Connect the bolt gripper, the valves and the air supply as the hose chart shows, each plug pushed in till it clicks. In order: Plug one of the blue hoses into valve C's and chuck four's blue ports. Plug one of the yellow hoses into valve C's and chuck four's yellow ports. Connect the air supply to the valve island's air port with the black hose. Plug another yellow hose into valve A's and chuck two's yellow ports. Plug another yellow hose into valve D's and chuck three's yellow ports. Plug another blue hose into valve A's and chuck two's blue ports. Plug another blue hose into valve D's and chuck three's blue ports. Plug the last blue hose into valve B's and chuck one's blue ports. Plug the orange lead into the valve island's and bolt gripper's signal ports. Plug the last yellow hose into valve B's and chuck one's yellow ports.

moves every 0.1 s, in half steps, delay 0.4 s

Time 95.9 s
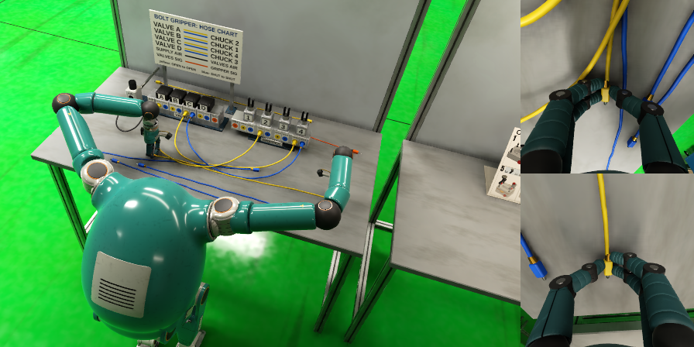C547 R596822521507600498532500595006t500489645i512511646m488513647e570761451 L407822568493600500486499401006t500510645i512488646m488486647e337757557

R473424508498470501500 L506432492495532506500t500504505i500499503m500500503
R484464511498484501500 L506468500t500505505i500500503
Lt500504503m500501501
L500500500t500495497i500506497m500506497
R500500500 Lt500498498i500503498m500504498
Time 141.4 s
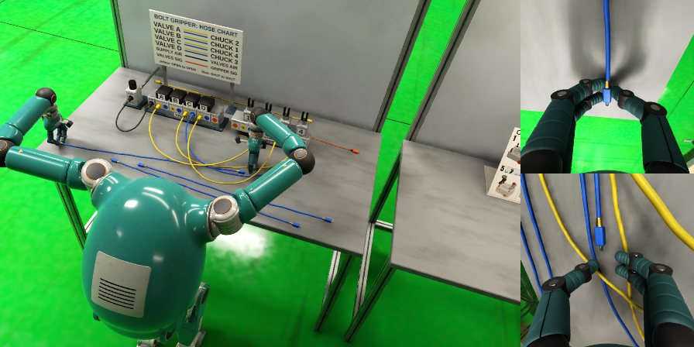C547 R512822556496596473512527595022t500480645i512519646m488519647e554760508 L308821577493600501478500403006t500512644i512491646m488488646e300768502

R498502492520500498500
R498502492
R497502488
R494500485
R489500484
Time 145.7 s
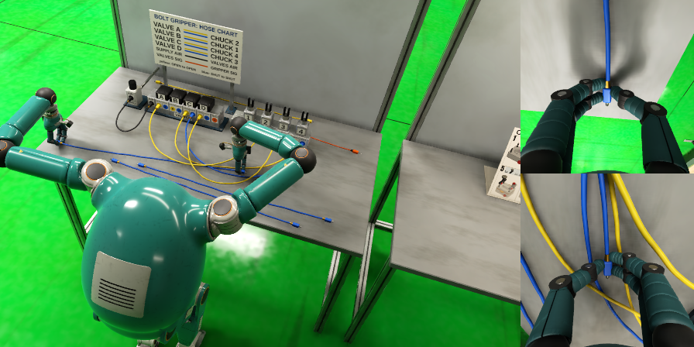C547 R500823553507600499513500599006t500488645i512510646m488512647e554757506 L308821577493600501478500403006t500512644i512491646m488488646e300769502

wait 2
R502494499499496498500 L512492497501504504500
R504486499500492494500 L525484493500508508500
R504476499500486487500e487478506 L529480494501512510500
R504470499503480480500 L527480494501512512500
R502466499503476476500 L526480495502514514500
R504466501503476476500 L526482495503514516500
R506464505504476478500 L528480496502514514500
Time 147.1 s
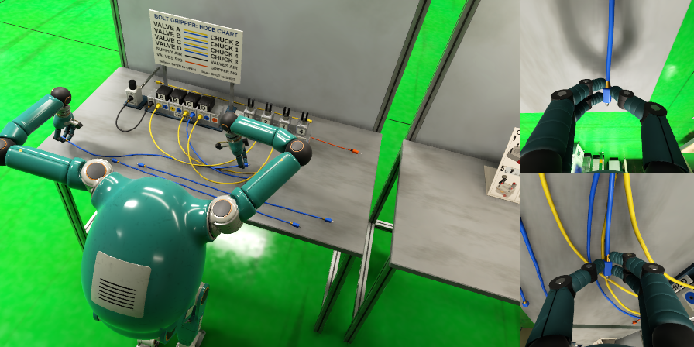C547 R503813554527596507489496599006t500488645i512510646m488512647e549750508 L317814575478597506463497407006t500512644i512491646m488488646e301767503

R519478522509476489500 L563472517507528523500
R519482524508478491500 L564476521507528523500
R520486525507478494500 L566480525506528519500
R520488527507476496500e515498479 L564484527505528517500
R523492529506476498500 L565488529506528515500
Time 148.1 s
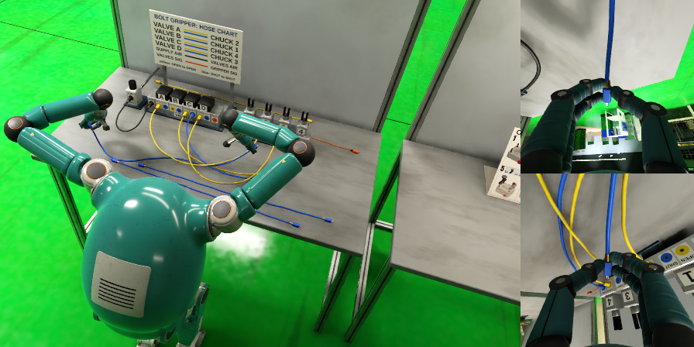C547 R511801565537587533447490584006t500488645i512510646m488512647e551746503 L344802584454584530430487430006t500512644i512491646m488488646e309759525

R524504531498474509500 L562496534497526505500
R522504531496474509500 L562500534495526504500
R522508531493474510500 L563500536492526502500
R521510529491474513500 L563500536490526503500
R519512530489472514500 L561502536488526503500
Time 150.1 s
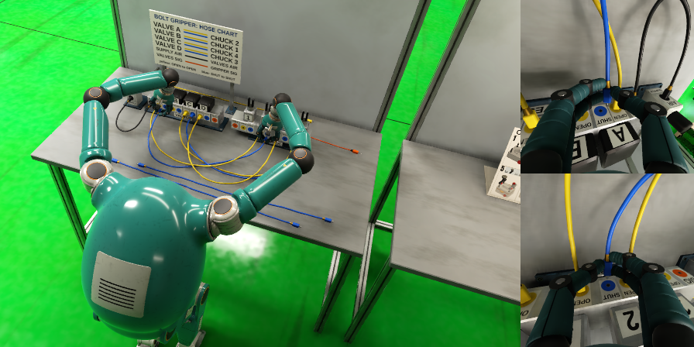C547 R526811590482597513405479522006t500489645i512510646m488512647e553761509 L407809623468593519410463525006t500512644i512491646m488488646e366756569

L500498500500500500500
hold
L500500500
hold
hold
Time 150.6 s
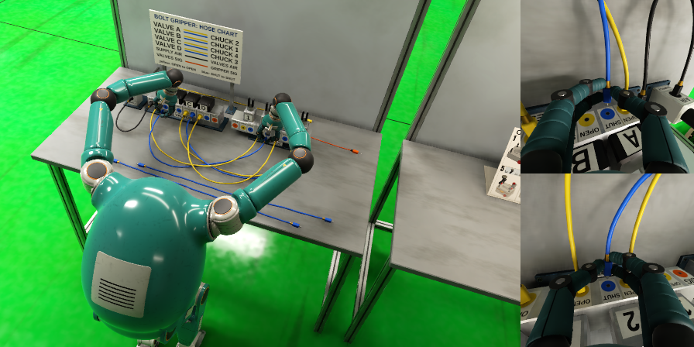C547 R526811590482598512405479522006t500489645i512510646m488512647e553761510 L408811624466593517412463529006t500512644i512491646m488488646e368758569

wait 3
R502500506500496500500 L502498508496500501500
R504500513502494499500 L505498517492498502500
R503500516 L506500519492498502500
R504500515500498500500 L504500515
R504500513 L504498513
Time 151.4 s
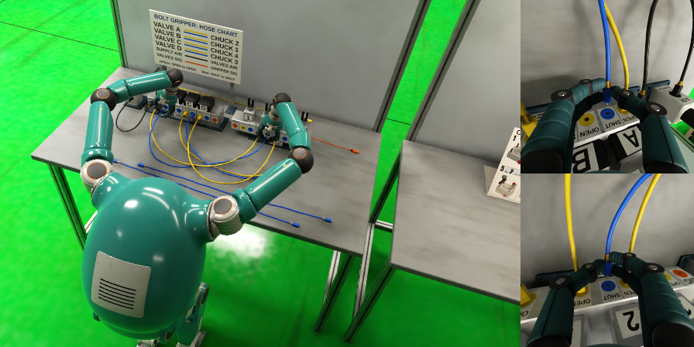C547 R526811590482598512405480522006t500489645i512510646m488512647e553761510 L408811624466593516412463530006t500512644i512491646m488488646e368758569

R503500512 L504500513
R503500512502500499500 L503500512
R503500512 L504500513502502499500
R504500515504500499500 L504502515504502499500
R505502517 L505502517506500498500
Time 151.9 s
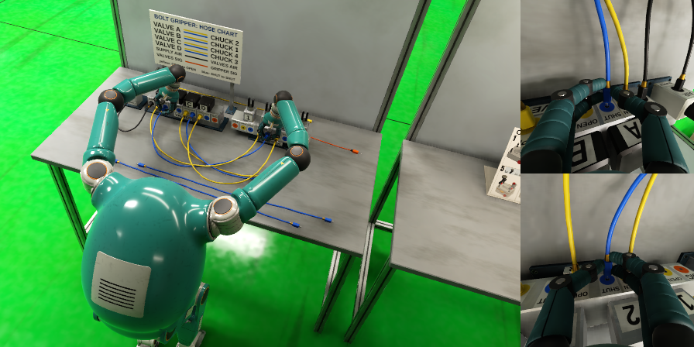C547 R527811594482598512404479519006t500489645i512510646m488512647e550762513 L409811629465593512412463530006t500512644i512491646m488488646e375759570

R506502519504500499500 L506502519
R506502521 L507502523504500499500
R506502521
R505502517
R502500508 L502502508502500499500
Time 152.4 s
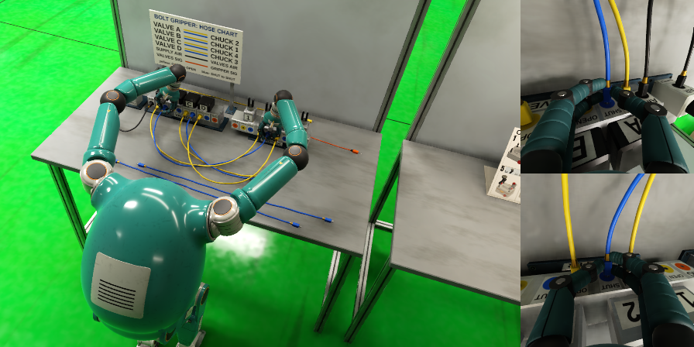C547 R527811595482597513404480519006t500488645i512510646m488512647e549762514 L410811630465593513412463530006t500512644i512490646m488488647e377760571

R501500502500500500500 L501502504500500500500
R499500498496500501500 L500500500498500501500
R499500496 L499500498496502501500
R499500496498500501500e499492498 L499500498e501492498
L499500498
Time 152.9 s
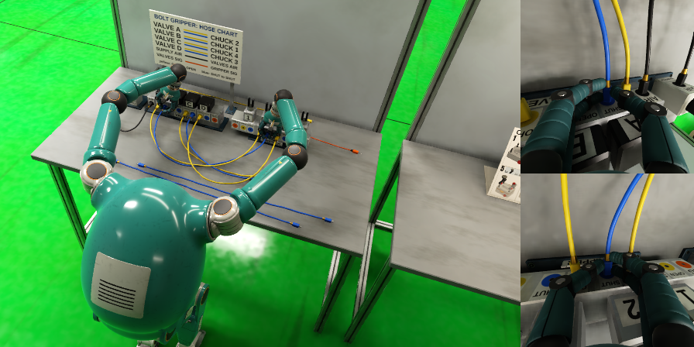C547 R527811597482597514404480518006t500489645i512510646m488512647e548762515 L410811631465593513412463530006t500512644i512490646m488488647e378760571

hold
hold
hold
R499498498t500518491i500488494m500484493 Lt500484492i500513494m500514494
R500498500t500508496i500496497m500493496 L500500500t500493497i500504497m500506497
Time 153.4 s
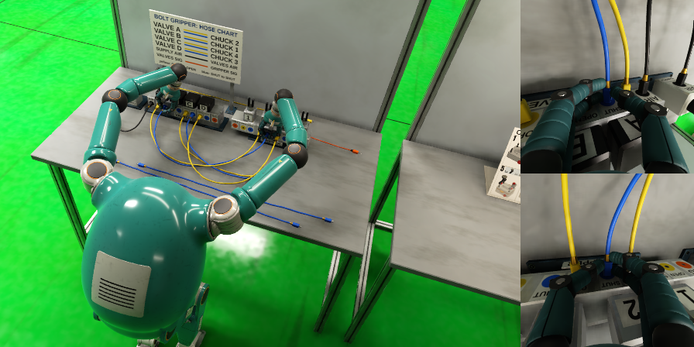C547 R527811596482598512404480519005t500489645i512510646m488512647e548761515 L410811631464593512413463531006t500512644i512490646m488488646e378759571

Rt500496500i500505500m500503499 L501498502t500504501i500494500m500496500
R501492496500502500500t500492501i500508501m500507500 L502494499500498500500t500508501i500491500m500493500
R500478487500506500500t500491501i500508501m500507500 L504484491499494498500t500509501i500491501m500493500
R501466475498510501500 L503472480501490498500t500506501i500494501
R502458456496522499500t500498500i500502500m500502500 L497462468503480495500t500502500i500498500m500498500
R502454437494532500500 L490458457504472493500
R506458421494538500500 L480460447504466491500t500499500m500501500
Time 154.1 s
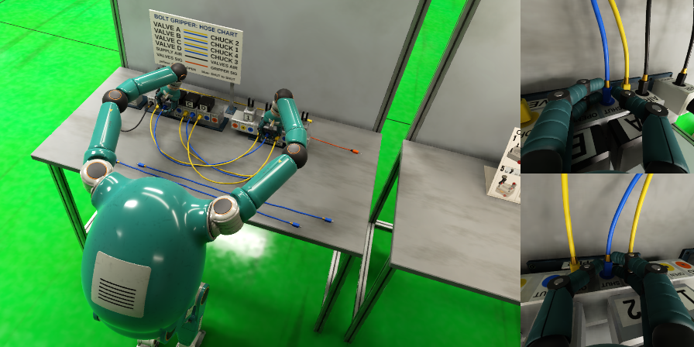C547 R527810596482598512404480520016t500483645i512516646m488516647e549760514 L410810631464593511412463530016t500517645i512484646m488483646e379758570

R512466411494538500500e540474424 L472464441504466491500e442466481
R517474408494538500500e537478418 L467472437502466491500e436462475
R518480405494538500500 L464476433502464491500e432472474
R520484405492538500500 L460482435502464491500e430484475
R521488406492538500500 L461486436502466491500
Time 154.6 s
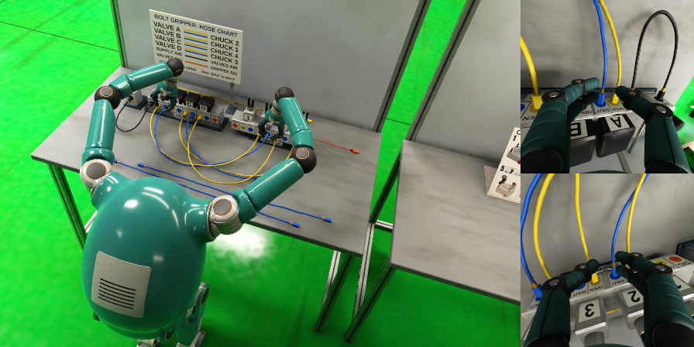C547 R528800583485598513411481541023t500480646i512519647m488520647e555755504 L409801621468594508406467511023t500521645i512481646m488480647e371754569

R523492406492538500500 L458490435502466491500
R524492405492538500500 L460490435502466491500
R526494405494538500500 L458492435502464491500
R527498407494538500500 L458496435502464491500
R527500407491538498500 L458498435504466491500
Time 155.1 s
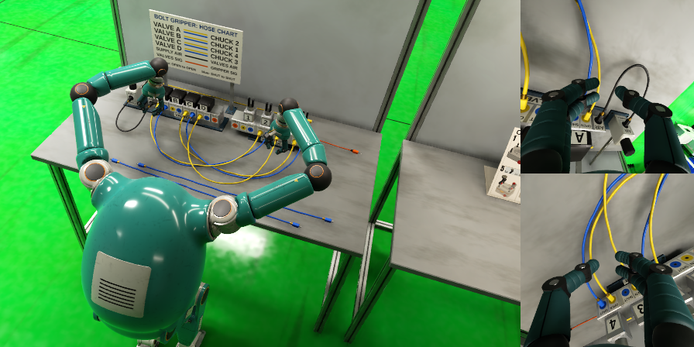C547 R534795558490599512431484571023t500480646i512519646m488520647e565752481 L399795604474597502405475480022t500520645i512481646m488481647e353747561

R527500407491538498500 L458500435504466491500
R527504407494538500500 L458504435502466491500
R529506406494538500500 L458506435502466491500
R529510408492538500500 L458508435502466491500
R529512408492538500500e485534421 L458514435502466491500
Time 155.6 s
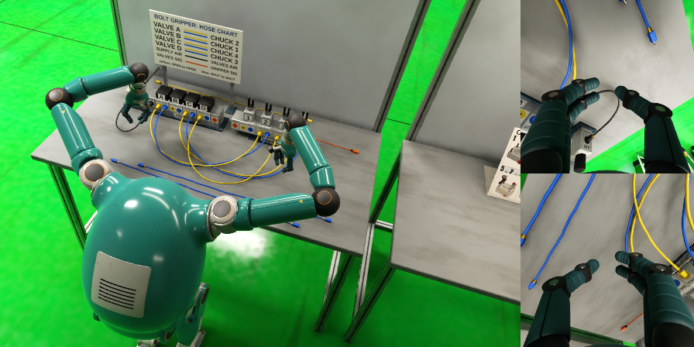C547 R542793532495599510461489591023t500480646i512519646m488520647e569756458 L388794586482598499415484450022t500520645i512481646m488481647e334748551

R530518410494538500500 L459520437502466491500
R529524412494538500500e467520416 L462524440504466491500
R526530424491538498500e460498420 L469532451502466491500
R519534438493536498500e461494438 L477536463502466491500
R514534463494528500500 L486534479502472493500
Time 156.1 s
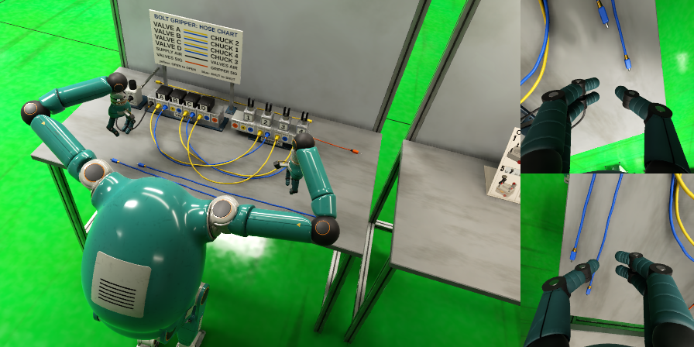C547 R550795507498600506495494600023t500480646i512519646m488520647e567763435 L377796568491600498434493425022t500520645i512481646m488481647e317753536

R507530481496520499500 L493528490501482496500
R504518493498510499500 L497516497499492498500
R501506498500504500500
R500500500
L500500500500500500500
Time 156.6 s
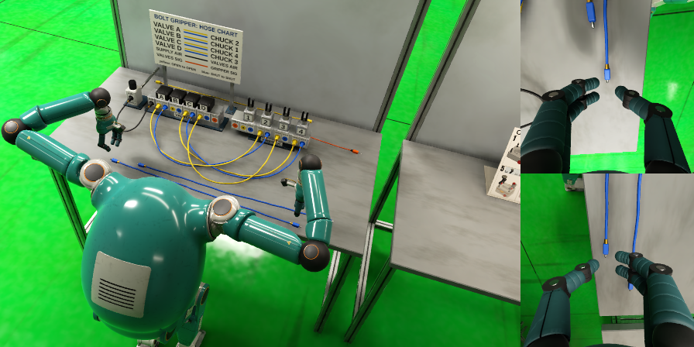C547 R556803489499600501528499596023t500480646i512519646m488520647e558766416 L370804556500600500459500409022t500520645i512481646m488481647e306761521

hold
hold
R495520506499500496500 L504520501501498504500
R492542509497502490500 L509540502502496508500
R492554509495502491500 L511552503505496509500
R493556506498502492500e502498508 L511554501505496509500
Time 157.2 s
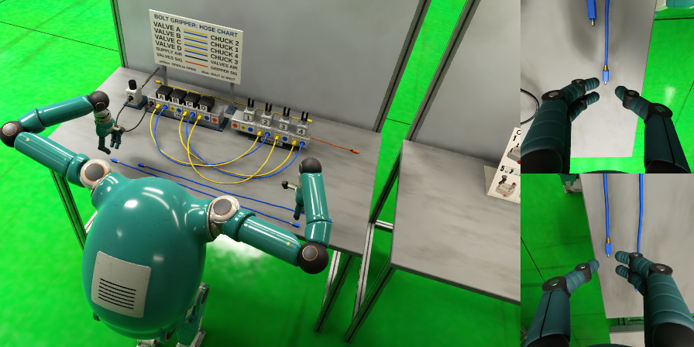C547 R557806488500600500533500595023t500480646i512519646m488520647e557766415 L370806556501600500463500407022t500520645i512481646m488481647e306761519

R497550503498502494500e502502501 L506548498
R498540501 L502538499
R500528500 L500526500
R500518500 L500516500
R500508500 L500508500
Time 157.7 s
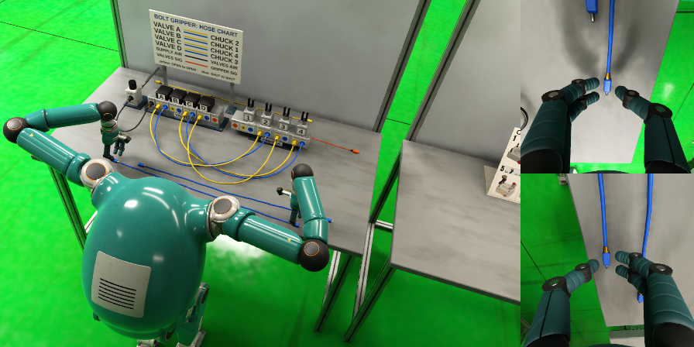C547 R555819490507600498534500594023t500480646i512519646m488520647e558765416 L372819556493600503466500406022t500520645i512481646m488481647e308760524

hold
hold
Li500500501
Rt500505500i500497501m500495500 Lt500496500i500503501m500504500
Rt500506500i500496501m500494500 Lt500495500i500504500m500505500
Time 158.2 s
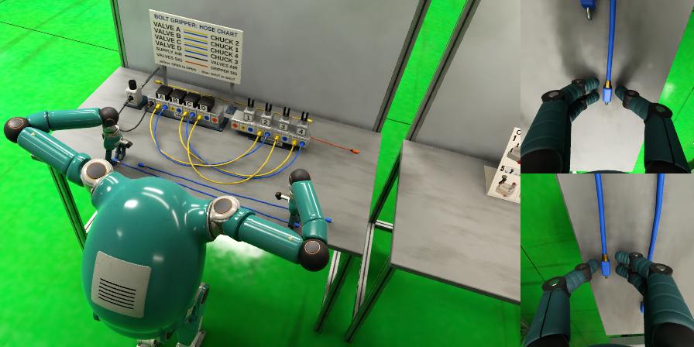C547 R555823490507600498534500594023t500480646i512519646m488520647e558764416 L372823556494600503466500406022t500520645i512481646m488481647e308760524

Rt500506500i500495500m500494500 Lt500495500i500505500m500505500
Rt500506500i500494500m500494500 Lt500495500i500505500m500505500
Rt500506500i500494500m500494500 Lt500495500i500505500m500505500
Rt500500499i500495500m500499500 Lt500499500i500505500m500501500
Ri500495500 Lt500501500i500505500
Rt500506498i500497499m500494498 Lt500495498i500502499m500505498
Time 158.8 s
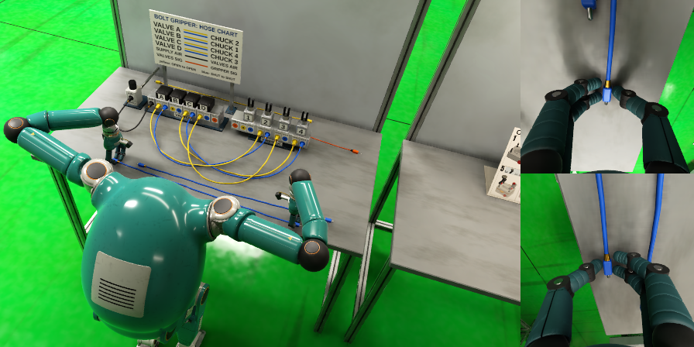C547 R555823490507600498534500594013t500485646i512516647m488514647e558764416 L372822556494600503466501406013t500515645i512485646m488486647e308760524

Rt500516495i500493497m500488496 Lt500486495i500507497m500511496
Rt500522490i500487494m500483493 Lt500479490i500512494m500516493
Rt500523488i500484492m500481491 Lt500479489i500515493m500518492
hold
Ri500484493 Li500515493
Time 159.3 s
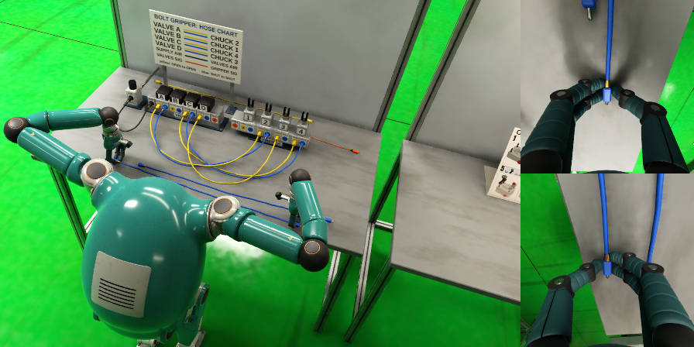C547 R555823490507600498534500594008t500487646i512511647m488513647e558764416 L372822556494600503466500406009t500514646i512489647m488487647e308760524

hold
Lt500480490
hold
hold
hold
hold
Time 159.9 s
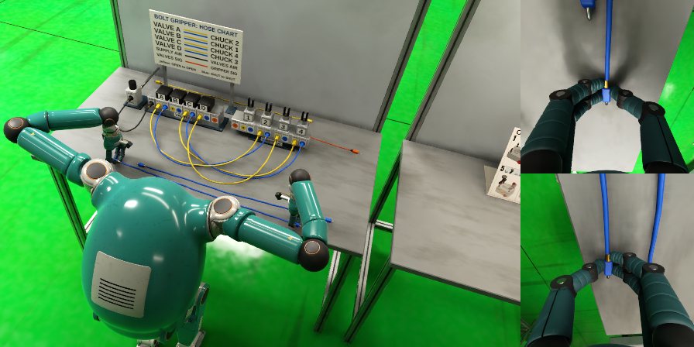C547 R555823489507600498534500594006t500489645i512511646m488513647e558764416 L372823556494600503466500406006t500511645i512489646m488487647e308760524

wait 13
R490484503500494500500 L506486498499504502500
R481464506502488501500 L513466496499510502500
R474444512503478503500 L522448496497522505500
R471430515505468503500e513510517 L524438497496530507500
R469420524505462503500 L530428502496534509500
R470418532505460503500 L533424505496536509500
R469420542505462503500 L537424512495536510500e547460547
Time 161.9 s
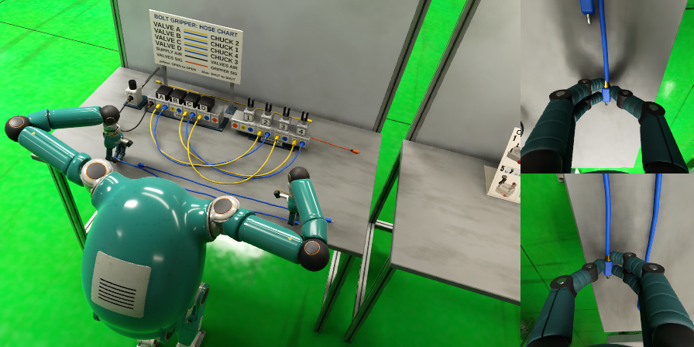C547 R552818490506600499528499596005t500489645i512511646m488513647e558764417 L374818556493600502461499408006t500511645i512489646m488487647e310759527

R470426555505462503500 L539428520494534508500
R472438567503462503500 L546434528496534507500
R472448575503462503500 L552444535496536509500
R474458583505462503500 L556454542496536509500
R475468586507462502500 L560462547496534509500
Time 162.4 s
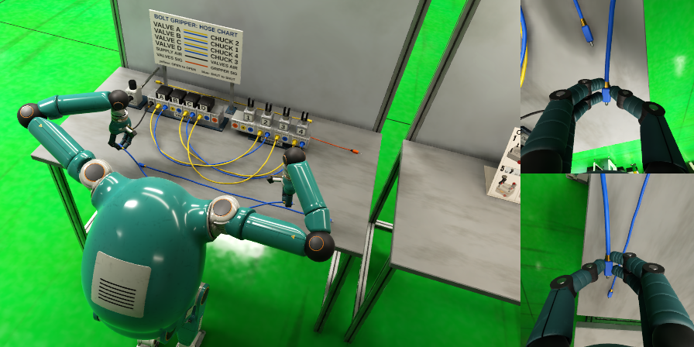C547 R545798497504600505497495600005t500489645i512511646m488513647e563764426 L381800557486599502436492423006t500511645i512489646m488487647e318753537

R474478591507462502500 L563472550496534509500
R475482593507462502500 L563480552496536507500
R475488593505462503500e495480583 L564488554496536507500e577486534
R475494593505462503500 L564492556496534509500e577488530
R477498594507462502500 L562496557496534509500e578490525
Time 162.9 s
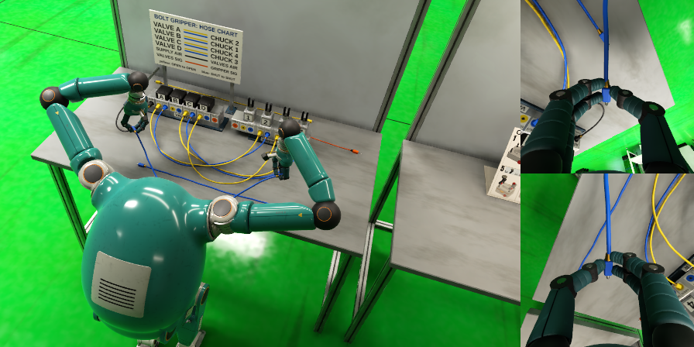C547 R536784520499600510459491591005t500489645i512511646m488513647e569756456 L397785568478597504415482451006t500511645i512489646m488487647e340742552

R477504594507462502500 L562502557496536507500e576488517
R477508594507462502500 L563508559498536507500e575492514
R479512594507462502500 L562512557498534509500e577500513
R481518593507462502500 L560520557498534509500e576500509
R481524591507464502500 L556526557498536507500e571502506
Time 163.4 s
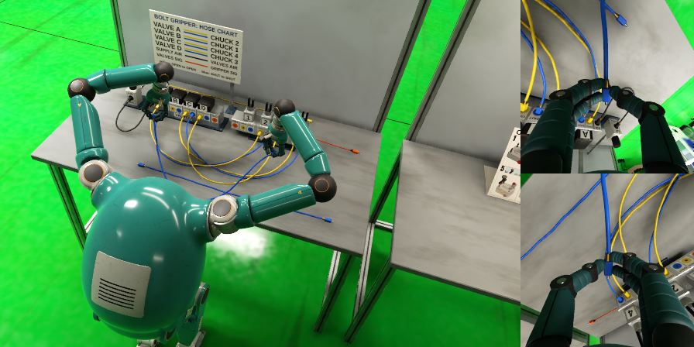C547 R530782543493599512433486573005t500489645i512511646m488513647e566752474 L412782582472596506406474478006t500511645i512489646m488487647e357740559

R486532579507464502500 L546532549498536507500e556510507
R489536564507464502500 L535536540498534507500
R496532543506470500500 L523534529498528507500
R499528525504480501500 L513528517499520504500
R501516510502490501500 L504514507
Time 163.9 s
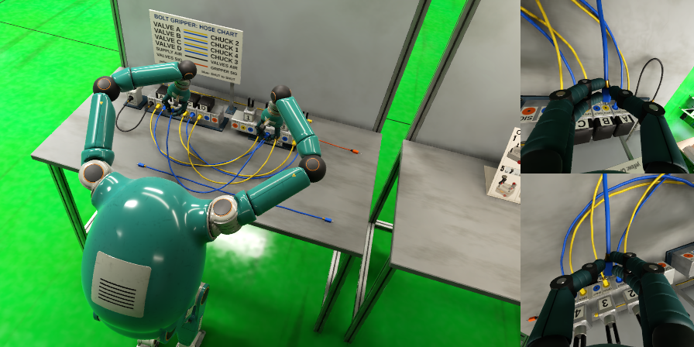C547 R523786568486598513412482544005t500489645i512511646m488513647e560753495 L428786598468594512406466511006t500511645i512489646m488487647e378739563

L500504500500504500500
hold
R500500500
hold
hold
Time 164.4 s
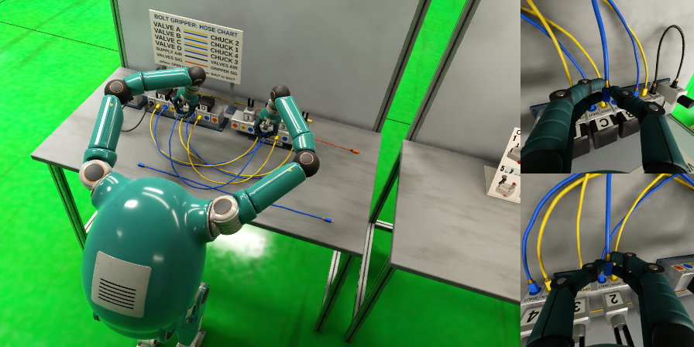C547 R522794578482598512405479522005t500489645i512511647m488513647e557758503 L434794605466593517413462531006t500511645i512489646m488487647e385743565

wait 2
B500496500
B500488500
B501479500
B501473500
B501470500
B501470500
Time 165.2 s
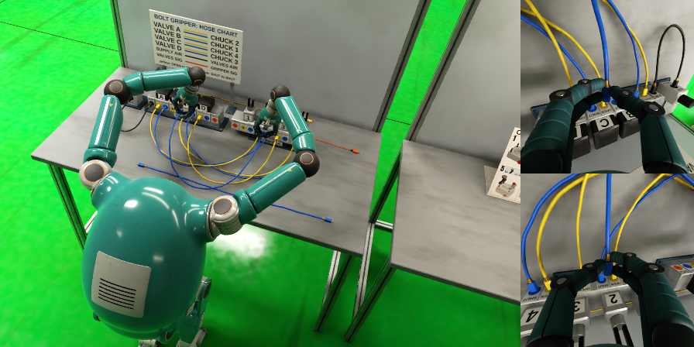C547 R522794578482597513405479522005t500489645i512511647m488513647e557758503 L434794605467593517413463532006t500511645i512489646m488487647e385743564

B501473500
B501478500
B501485500
hold
hold
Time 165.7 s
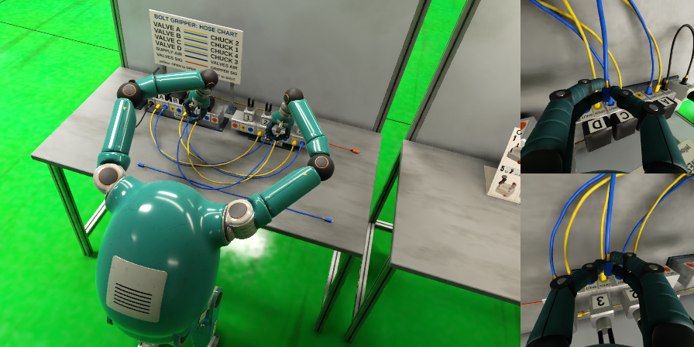C547 R536794575482597513405479522005t500489645i512511647m488513647e570758499 L447794601466593517413462532006t500511645i512489646m488487647e398743561

hold
hold
hold
hold
hold
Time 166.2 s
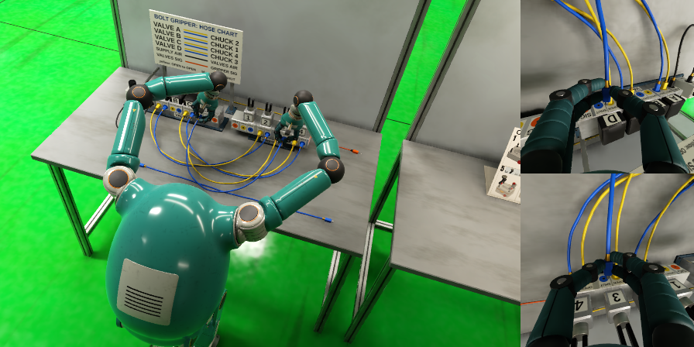C547 R542794573481597513405479522005t500489645i512511647m488513647e577758498 L454794599466593517413462532006t500511645i512489646m488487647e405743560

hold
R508522529 L508522529
R516548556 L518548555
R516570554 L518572553
R512574534 L510574535
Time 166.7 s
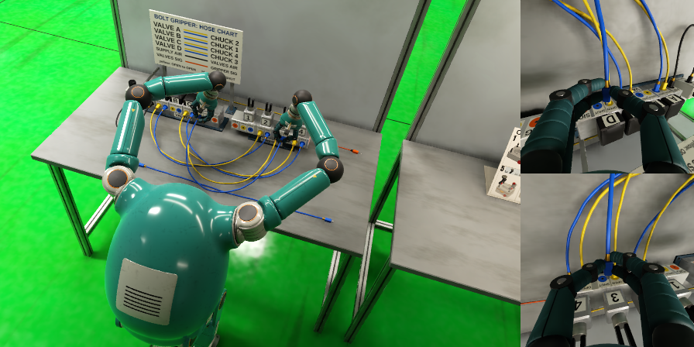C547 R542794573482597513405479522005t500489645i512511647m488513647e577758498 L454794600466593517413462532006t500511645i512489646m488487647e405743560

R507554517 L505554517
R502530508 L504532507
R501512502 L501514502
hold
R500500500 L500500500500498500500
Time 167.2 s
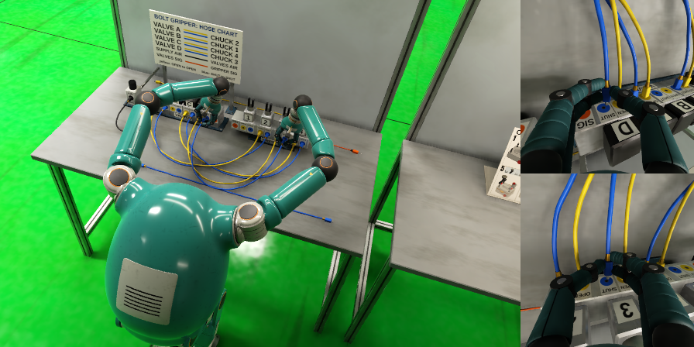C547 R545808584481598512405479522005t500489645i512511647m488513647e574764504 L457808610466593517413462532006t500511645i512489646m488487647e411752563

hold
L500500500
hold
hold
hold
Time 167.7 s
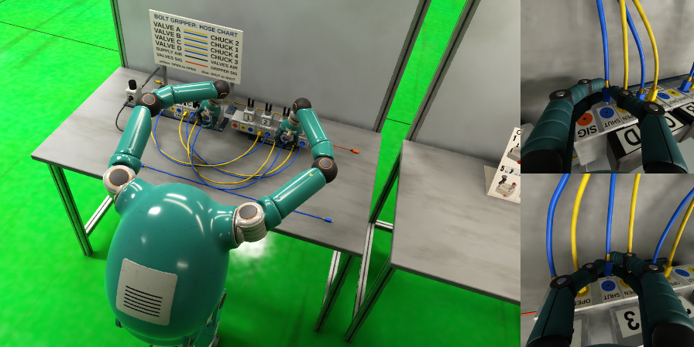C547 R545811584482597513405479522005t500489645i512511647m488513647e574766505 L457811610466593517413462531006t500511645i512489646m488487647e412755563

R502500508500498500500 L502500508498500501500
R503500516498494501500 L504498513
R503500518 L504500515498500501500
R503500516498496501500 L504500515e518500497
R503500512 L504500513
R503500512 L504498513
R505500511 L503502512
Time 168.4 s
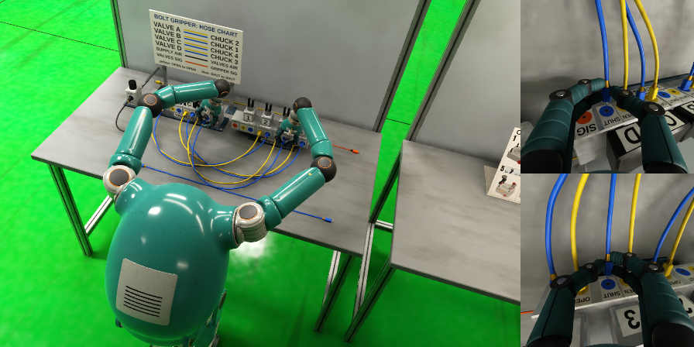C547 R545811586481597512404479520005t500489645i512511647m488513647e573766506 L457811612466593516413463531006t500511645i512489646m488487647e413755563

R504500513502502499500 L504500513502500499500
R503500516504502499500 L504500515504500499500
R505502517504500499500 L505502517
R506502519504500499500 L504502522504502499500
R506502521 L505502524
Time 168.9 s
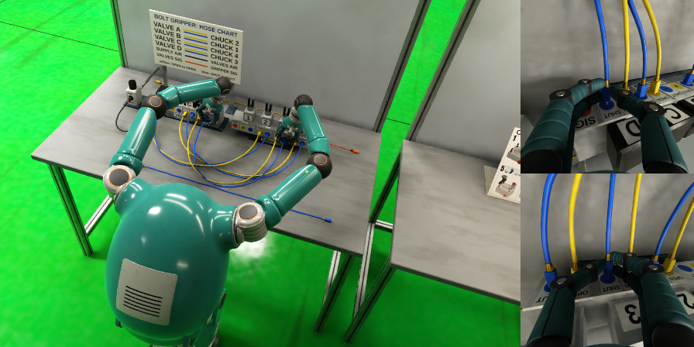C547 R546811589481598510404479519005t500489645i512511647m488513647e570766510 L458811615466593515413463532006t500511645i512489646m488487647e418756563

R506502521504500499500 L504502522506500498500
R505502517
R502500508502502499500 L500502508502500499500
R501500502500502500500e501488498 L499502504498500501500
R498500499498500501500e500490500 L498500501496500501500
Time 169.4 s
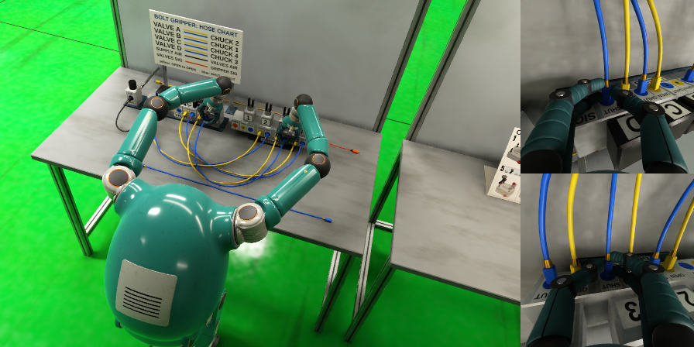C547 R547811591481598512404479519005t500489645i512511647m488513647e568767511 L459811617466593516413462532006t500511645i512489646m488487647e419757563

R497500497496500501500 L498500499
L499500498498500501500
hold
hold
hold
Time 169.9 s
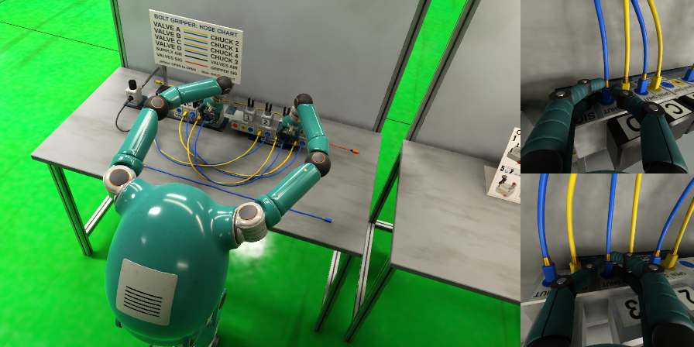C547 R547811591482598511404480519005t500489645i512511647m488513647e569766511 L459811617466593516413462532006t500511645i512489646m488487647e419757563

hold
R499500498t500518491i500486494m500483493 Lt500483491i500513494m500516493
R500498500t500508496i500495497m500492496 L500500500t500493496i500505497m500507496
Rt500495499i500504499m500502498 L500498500t500505500i500495500m500497499
R499494498t500491500i500508500m500506499 L500494500500498500500t500509501i500492501m500494500
R500480487500504500500t500490501i500508501m500506500 L502482491499494498500t500509501i500492501m500494500
R502466477498512501500t500493501m500505500 L503470480501490496500i500495501
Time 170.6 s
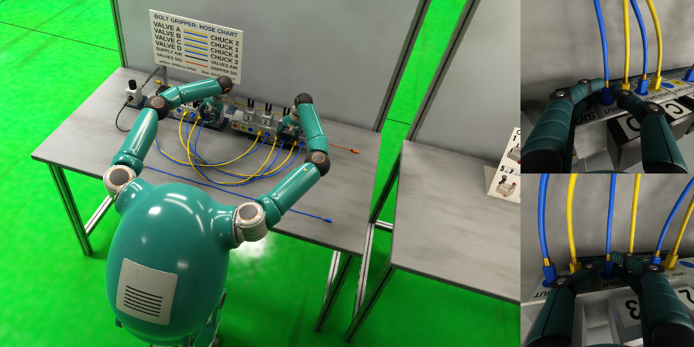C547 R547811591481598510404480520006t500489645i512511647m488513647e568766511 L459811617465593515413462532006t500511645i512489646m488487647e419757563

R505456459496522499500t500498500i500502500m500502500 L494462466503480495500t500502500i500498500
R507454444496532499500 L483458457504468493500e462464497
R513458430494536500500t500501500 L470460448504464491500m500501500e445460497
R518466420494536500500 L458464443502462491500m500501500
R523474416493536498500 L452472443502462491500
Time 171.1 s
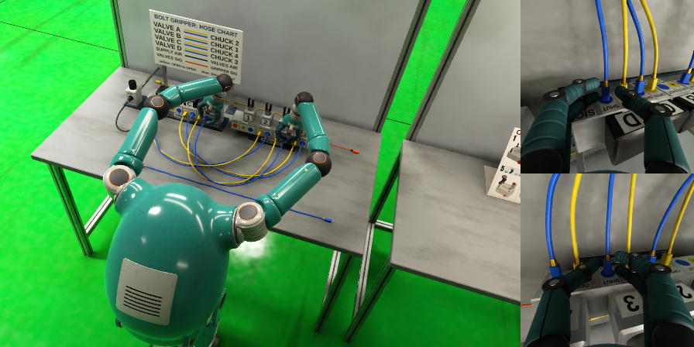C547 R547807588481598510405480523022t500479646i512519647m488519647e570764509 L459807615466593514411464529022t500520646i512481647m488481646e419755562

R528480417493538498500 L448476444502464491500
R532484416494538500500 L444482443502464491500
R534486415494536500500e527488421 L442486444502462491500e416482483
R536490417494536500500e523488420 L440490445502462491500e417484478
R537492418494536500500 L439492447502462491500e416490477
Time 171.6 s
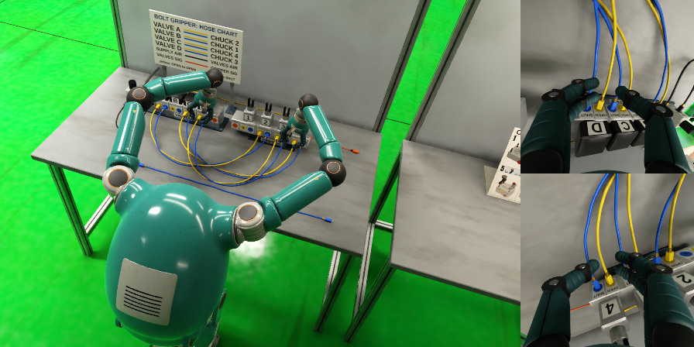C547 R551797570486598511417482553022t500480645i512519646m488519646e580758493 L451798601470595507405470498023t500521645i512481646m488481646e403746561

R537496418492538500500 L441494446504464491500
R538498416491538498500 L441496446502464491500
R540500417493536498500 L439498447502462491500
R540500417494536500500 L439500447502462491500
R541504419494536500500 L439504449502464491500
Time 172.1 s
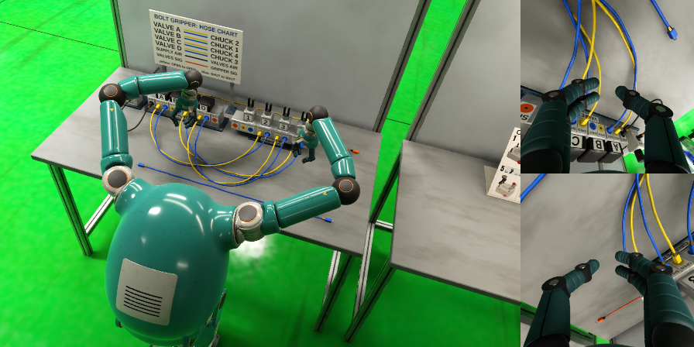C547 R561794547491599511440486579022t500480645i512519646m488519646e587756472 L435794586477597502409479465023t500520645i512481646m488481646e380742556

R541506419494536500500 L437506450502464491500
R541510419493538498500 L437508450504464491500
R542512421493538498500 L439512447504464491500
R542518421493536498500 L439520449502462491500
R543524425494536500500 L442526452502462491500
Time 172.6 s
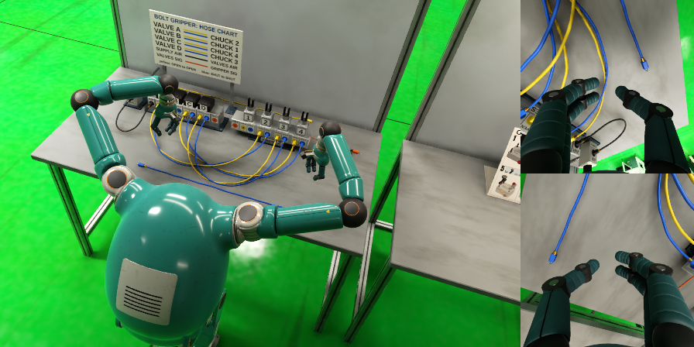C547 R572794525495600508471491595022t500480645i512519646m488519646e589758450 L419794571485599499425488435023t500520645i512481646m488481646e358744547

R537530435494538500500e483514440 L451532460502464491500
R529534448493536498500 L462536469502466493500
R518534470495528497500 L478534481500472494500
R510530485496520499500 L490528493501480496500
R505518494 L496516499501490498500
